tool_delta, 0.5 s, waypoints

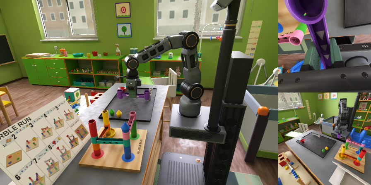R -47 377 847, 0 100 0, 17 0 99, 23. Base. Camera 624, -1 40 92, 100 4 0

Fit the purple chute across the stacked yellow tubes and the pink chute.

R542438521500500499477 B500500500
